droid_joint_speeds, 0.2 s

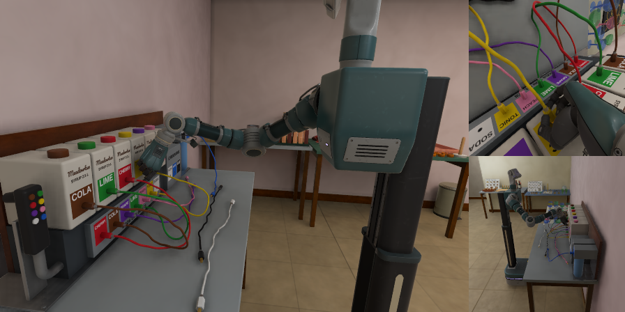R joints 50 34 -39 83 51 -76 -88, 680 -206 995, 64 -38 -67, -6 85 -53, 3, tips 19 34 106, 19 59 108, 6 45 62, -10 43 56, -22 42 51. Torso joints 781. Base. Camera 261 660 1290, 10 -97 -23, -99 -11 3

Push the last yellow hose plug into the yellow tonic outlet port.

[-0.14, 0.10, 0.03, 0.18, -0.06, 0.32, -0.17, 1.00, 0.000, 0.000, 0.000, 0.000, 0.000, 0.000, 0.000, 0.000, 0.000, 0.000, 0.000, 0.000, 0.000, 0.000, 0.000, 0.000, 0.000, 0.000, 0.00]
